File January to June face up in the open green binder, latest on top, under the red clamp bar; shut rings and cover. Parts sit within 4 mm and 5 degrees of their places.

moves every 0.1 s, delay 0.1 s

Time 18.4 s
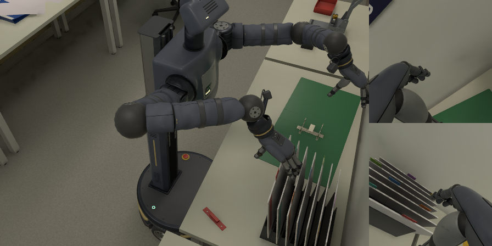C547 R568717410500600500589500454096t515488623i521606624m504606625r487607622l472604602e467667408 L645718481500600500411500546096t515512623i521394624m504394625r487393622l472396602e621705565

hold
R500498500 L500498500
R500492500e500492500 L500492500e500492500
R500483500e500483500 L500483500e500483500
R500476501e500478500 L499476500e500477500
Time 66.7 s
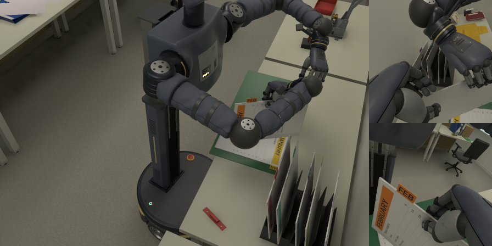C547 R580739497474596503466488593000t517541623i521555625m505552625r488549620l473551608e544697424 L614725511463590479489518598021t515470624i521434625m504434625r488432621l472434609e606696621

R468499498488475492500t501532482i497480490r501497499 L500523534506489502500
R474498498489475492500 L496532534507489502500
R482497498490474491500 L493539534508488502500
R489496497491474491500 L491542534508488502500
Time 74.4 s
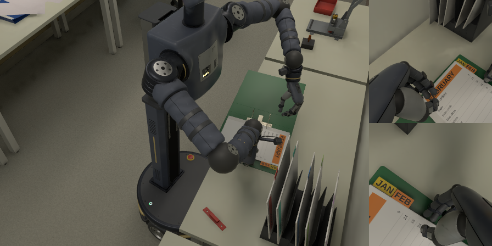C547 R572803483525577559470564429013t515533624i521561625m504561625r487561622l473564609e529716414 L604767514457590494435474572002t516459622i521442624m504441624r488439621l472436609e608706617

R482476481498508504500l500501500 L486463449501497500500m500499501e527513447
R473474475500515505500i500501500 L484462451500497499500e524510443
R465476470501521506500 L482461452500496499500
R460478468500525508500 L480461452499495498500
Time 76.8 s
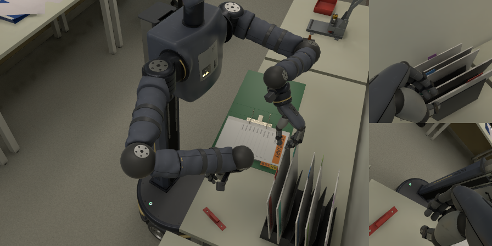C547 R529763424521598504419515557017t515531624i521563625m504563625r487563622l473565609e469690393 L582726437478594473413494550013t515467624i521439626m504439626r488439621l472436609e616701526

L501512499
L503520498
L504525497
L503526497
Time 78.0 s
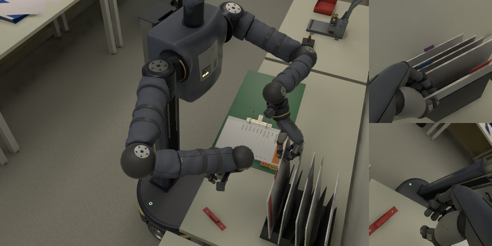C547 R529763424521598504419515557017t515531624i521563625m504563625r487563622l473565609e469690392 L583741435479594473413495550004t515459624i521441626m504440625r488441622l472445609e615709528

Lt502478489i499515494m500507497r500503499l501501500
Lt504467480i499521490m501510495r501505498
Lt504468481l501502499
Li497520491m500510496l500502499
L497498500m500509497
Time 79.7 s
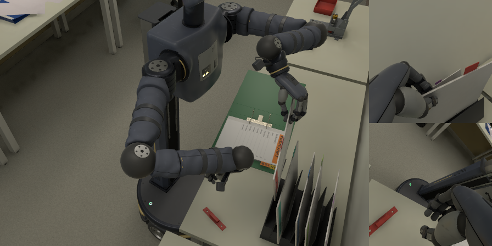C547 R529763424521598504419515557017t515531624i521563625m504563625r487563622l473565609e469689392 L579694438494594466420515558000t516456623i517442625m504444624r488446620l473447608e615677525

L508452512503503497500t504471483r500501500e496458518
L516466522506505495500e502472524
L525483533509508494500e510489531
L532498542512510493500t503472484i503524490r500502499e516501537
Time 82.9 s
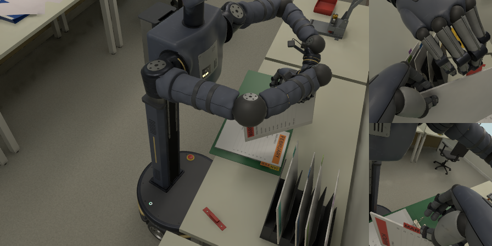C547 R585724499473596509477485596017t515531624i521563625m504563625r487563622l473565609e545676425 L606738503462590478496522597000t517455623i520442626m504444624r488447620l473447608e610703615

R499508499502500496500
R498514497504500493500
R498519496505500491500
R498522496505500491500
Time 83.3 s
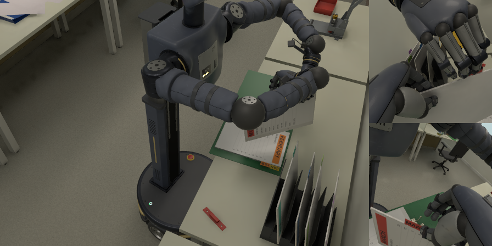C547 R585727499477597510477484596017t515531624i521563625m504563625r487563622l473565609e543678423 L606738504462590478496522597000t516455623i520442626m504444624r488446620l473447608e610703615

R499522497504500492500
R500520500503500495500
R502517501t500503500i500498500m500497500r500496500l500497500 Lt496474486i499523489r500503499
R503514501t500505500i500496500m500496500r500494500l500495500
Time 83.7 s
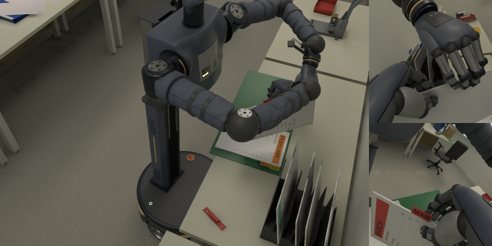C547 R585737498489598517475480595017t515531624i521563625m504563625r487563622l473565609e540684418 L606738503462590478496522597000t516455623i520442626m504444624r488446620l473447608e610703615

R503510501500500499500m500495500l500495500
R501505500t500505500i500501500m500495500r500494500l500495500 Li496521490
Rt500504500m500495500r500494500l500495500
Rt500504500m500498500r500494500l500495500 Lt497471484i495519491m500505498r501504498
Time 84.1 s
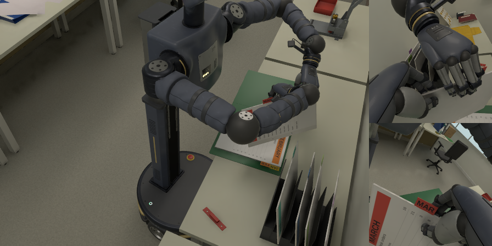C547 R586742498490598518474480595008t515536624i521561625m504558625r487557622l473560609e541687419 L606738503462590478496522597000t515457623i524443626m504444624r488446620l473447609e610703615

Rt500504500m500501500r500499499l500495500
Rt500505500 Lt498472485i497521490
Rt501513495i500493498m501496498r501499499l500500499 Lt502473486i502524489
Rt503525487i500486495m501491496r501496498l500501500
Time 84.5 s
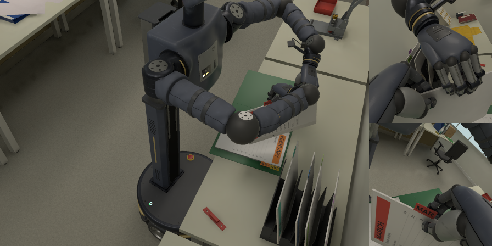C547 R586742498490598518474480595005t515540625i521563625m504558626r487555622l472555610e541687419 L606738503462590478496522597000t512456623i517442626m503444624r488446620l473447608e610703615

R500500500500500500500t505533480i499481492m501488494r501494498l501500499 Li499523489l499500500
Rt504530482i499484493m500488495r501494497l501497499
Rt503529484l501496499
Rt503528484m501488495l500497499 L499500501t501476488i499519492m501505498r500503498l500501500
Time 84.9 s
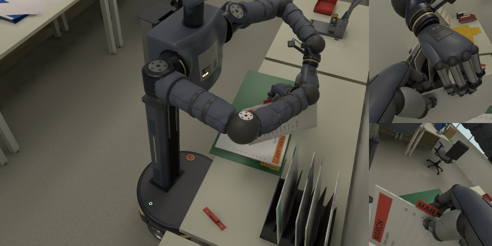C547 R586742498490598518474480594000t516545622i520559624m504556625r487555622l472556609e541687419 L606738503462590478496522597000t513456623i521443626m503444625r488446620l473446609e610703615

R500499499 L499500501500501500500t500490496i499508497m500502499r500501499
L499499501t500501500i499500500m500499500r500499500l500499500
L499496500t500502500i497498500m500498500r500498500l500498500
L500492500t500503500i499498500m500497500r500497500
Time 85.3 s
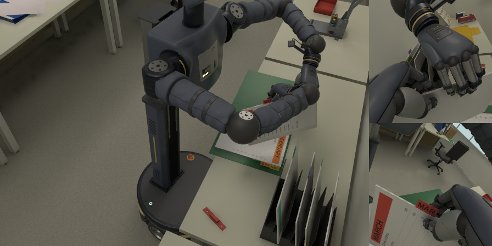C547 R586742498490598517473481594000t516545623i521559624m504556625r488555621l472555609e541687419 L606738503461590478496522597000t513457623i522441626m503443625r488445620l472446609e610703615

L502484501500499500500t500504500i499497499m500496500r500496500l500495500
L504477503t501510501i499494499m500492500r500492501l498489500e500489503
L507475509501498500500t501510501i499494499r500492501l500489500
L510476515502497500500t501508501i500497500r499493501l501492500
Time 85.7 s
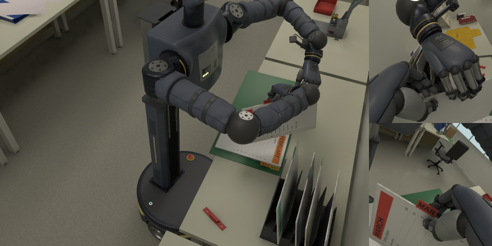C547 R586742498490598517474480594000t516545623i521559624m505556625r488554621l472554609e541687419 L607731504462590478496522597010t513463623i521437626m503438625r488439620l472440609e610700615

L512483522504495501500t501504500i500501500m500501500r499497501l501497500
Rt501528484i500483493r500499500l500501501 L512491528505493501500t501502500r500501501
L510501532505491501500r500502500
R498498500499499500500 L506511534505490502500
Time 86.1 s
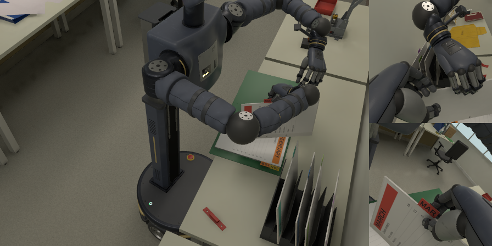C547 R586742498490598518474480595000t518545623i521559624m505555625r488551620l472553608e541687419 L612724513463590480488517598020t515470624i521435625m503435625r487433622l473432609e606695621

R494492499497494500500 L502523534506489502500
R489485499495489501500 L498532534507489502500
R482477498492484501500 L494539535507488502500
R477471498488478500500t500528484m500489493r500498499 L493542535507488501500
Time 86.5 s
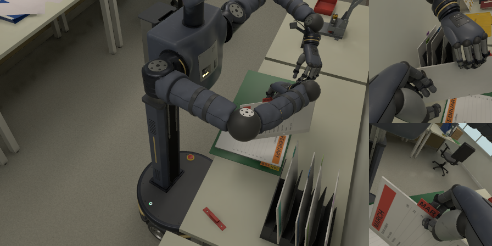C547 R584739497488598513467484593000t518545623i522559624m505555625r488552621l472554609e542684420 L614733527463591482472508596020t515471624i521436625m503436625r487435621l473432609e594687632

R474470497486474499500 L493543535508488501500
R474472497486473499500 L493543535508488502500
R477475496487472498500 L493543533507488502500
R480479495489471496500 L493542529507488501500
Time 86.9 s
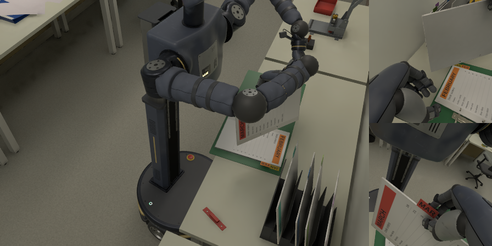C547 R574727495488599490436500577000t518545623i522559624m504555625r488552620l472554609e545671427 L611751542464592485455497589020t515471624i521436625m503436625r487435621l473432609e585678638

R485483494491471494500 L493540521507489501500
R489485493492471493500 L494538512506491501500
R494488492494471492500 L495537501506492501500
R498491491496471491500t499528484m501489494 L495535493505492501500
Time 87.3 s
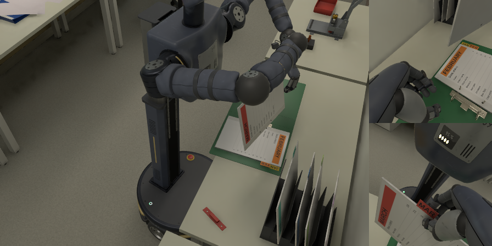C547 R567719492504596474411515542000t518545623i522559624m504555625r488552620l472554609e546662434 L608769552464593488442488580020t515471624i521436625m503436625r487435621l473432609e585676637

R502494489498472490500 L496531490504493501500
R505496488500472489500e492491494 L496526490503494500500
R508499487502472488500e490494489 L497519492503496500500
R510500487503472488500 L498512495502497500500
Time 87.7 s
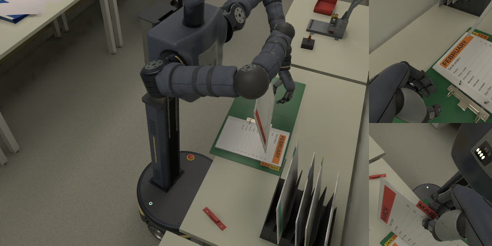C547 R569716488529593477405530501000t517544623i522559624m504555625r488552620l472554609e544657434 L606783549464593489434482573020t515471624i521436625m503436625r487435621l473432609e592686634

R513502487504472488500 L500506498
R515505486505472488500
R516507486507473487500
R517508486509473487500
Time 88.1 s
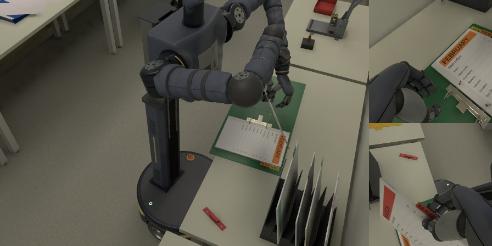C547 R575718483550586499419547466000t517544623i522558624m504555625r488552620l472554609e539659425 L606786547464593490432481571020t515471624i521436625m503436625r487435621l473432609e594689633

R518511486510474487500
R518514486511474487500
R518518487512475486500
R517521489513476486500
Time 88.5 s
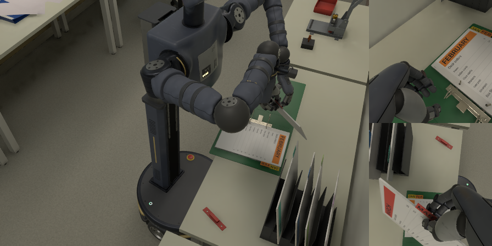C547 R584722479560573533447567447000t517544623i522558624m504555625r488552620l472554609e529670411 L606786547464593490432481571020t515471624i521436625m503436625r487435621l473432609e594689633

R515527491515477486500
R512533494516478485500t498529484i498486495m501488494e463546477 Le500500499
R504543499517482485500e462549483
R496551504518486485500
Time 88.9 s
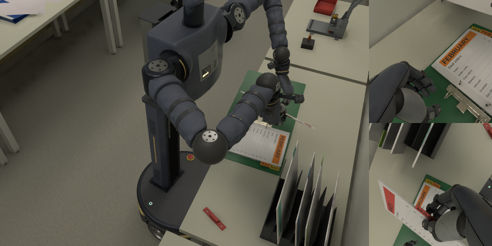C547 R590733476556550566482585451000t517543623i522557624m504555625r488552620l472554609e515688400 L606786547464593490432481571020t515471624i521436625m503436625r487435621l473432609e594689633

R486557510517492486500
R478561515515498488500
R473561520513504490500
R471560523511508491500
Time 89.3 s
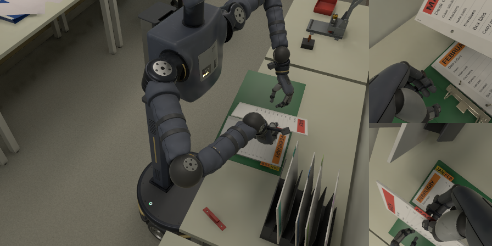C547 R586755480553522582507595470000t516542623i522556624m505555625r488552621l472554609e499711397 L606786547464593490432481571020t515471624i521436625m503436625r487435621l473432609e594689633

R474553520508508494500
R480545515506507496500
R489532509504505498500
R495520505502503499500
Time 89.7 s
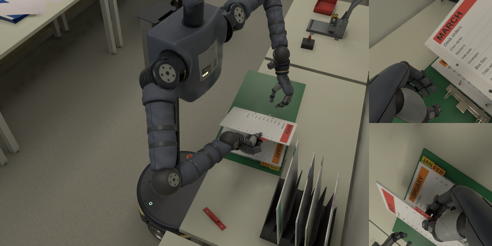C547 R577775487562508578514597479000t516542624i522556624m505555625r488552621l472554609e484733405 L606786548464593490432481571020t515471624i521436625m503436625r487435621l473432609e594689633

R499509502
hold
hold
R500501501502499502500
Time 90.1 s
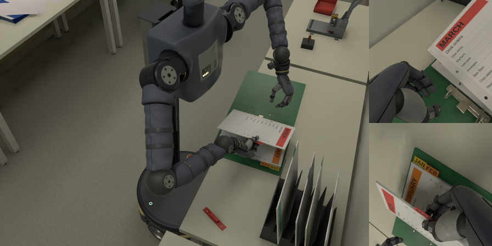C547 R575783489565505576515597481000t516542624i522556624m505555625r488552621l472554609e481737408 L606786548464593490432481571020t515471624i521436625m503436625r487435621l473432609e594689633

R501503501503497503500e513490493
R502506501503495503500
R503508500503494503500
R502509500502496503500
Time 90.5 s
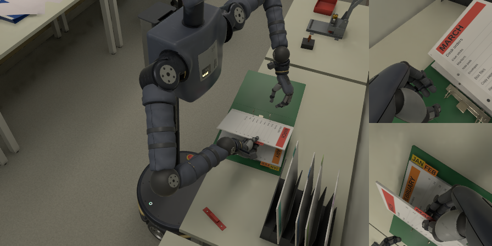C547 R575784489562505579512598484000t516542624i522556624m505555625r488552621l472554609e485734406 L606786547464593490432481571020t515471624i521436625m503436625r487435621l473432609e594689633

R501510499
R499511500
R498511501
R499509501
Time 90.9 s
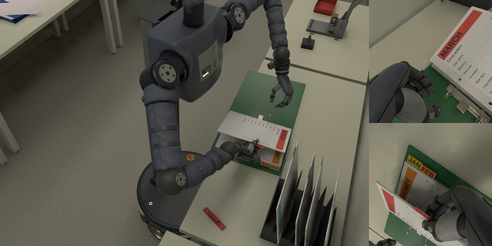C547 R575789489559506581510598486000t516542624i522556624m505555625r488552621l472554609e489733405 L606786547464593490432481571020t515471624i521436625m503436625r487435621l473432609e594689633

R500506500
hold
hold
R500500500501500500500
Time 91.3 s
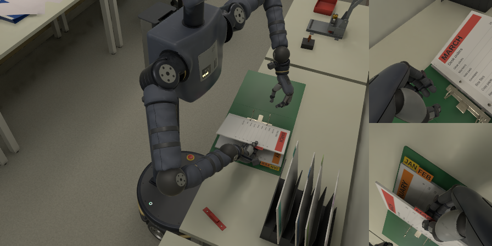C547 R575792489559506581510598486000t516542624i522556624m505555625r488553621l472554609e489734406 L606786547464593490432481571020t515471624i521436625m503436625r487435621l473432609e594689633

R500500500
hold
R500500500500500500500t499524488i499491496m500491495r500499500
R500502499t499508497i499497499m500497499
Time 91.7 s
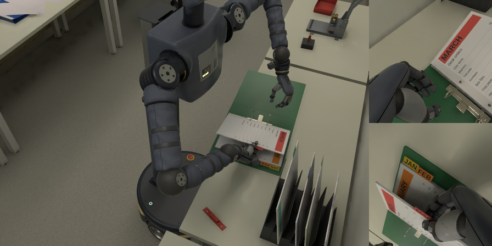C547 R575792489559505581510598486000t516542624i522556624m505555625r488553621l472554609e490734406 L606786547464593490432481571020t515471624i521436625m503436625r487435621l473432609e594689633

R500506498499500501500t500499500i500501500m500501500r500501500l500501500
R500510497495499504500t500498500i500502500m500502500r500502500l500503500
R500512497490498508500t500498500i501504500m500503500r500503500l500504500
R501512498485497513500t500498500e527491501
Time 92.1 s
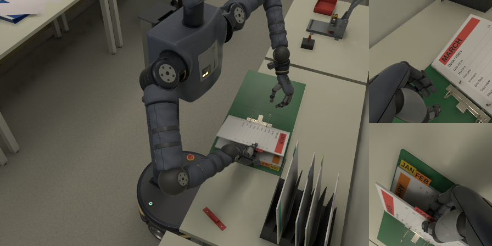C547 R575795489557512581507598480003t516540624i522558624m504557625r487555621l473556609e491734406 L606786548464593490432481571020t515471624i521436625m503436625r487435621l473432609e594689633

R501511499482496516500m500502500 L500500499t500497500i500504500m501504500r500504500l500504500
R501508499479495518500r500501499 L503497493500499500500t501496499i500502499m501501500l500505500
R500506498479495518500 L506492483499498500500t501485496i500508498m500503499l500504500
R500504496479496518500i500499500 L511485468497496499500t500498500i500501500m499500500
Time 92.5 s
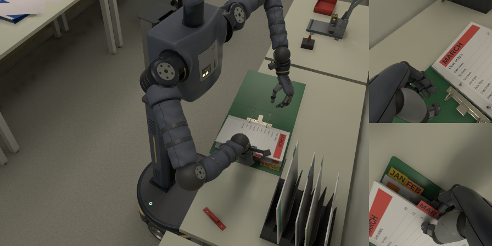C547 R575801488545546576486588455007t516538624i522561624m504559625r487557621l472559609e504730408 L607785545464593490432481570015t515468624i521438625m504438625r487438621l473436609e594689632

R499503494480496517500i500497500 L515480455497495499500t501491497i500506499m500503499
R498501491483497514500i499495500r500499500 L517477447497494499500t499506502i500498501m500501501
R496501486487498510500 L518476444497494499500t500498500i500501500m500501500e525527472
R493499483492499506500 L518476443496494499500t499507502i500497501m500498501
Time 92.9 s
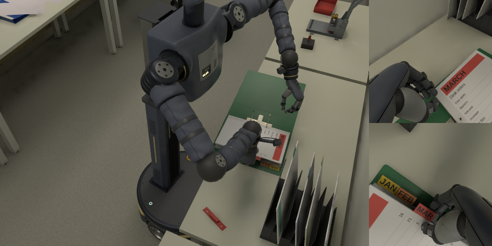C547 R574803484529573562471568433006t516537624i522558624m504560625r487558621l472559609e520725413 L613777526466592483426485566007t515462623i521442624m504440625r487439621l473437609e600698626

R491496481495499503500t500496500i500500499m500502500r500503500l500504500e499489493 L519476443497495498500t500504501m500500501
R491488481497501502500t500494500i500502500r500505501l500507500 L519477443498495498500
R490480483498505502500t499494500i500505501m500502500r500505501l500506500 L520477443498496498500m500501500
R486476482499511504500m500502500 L521477444498497498500
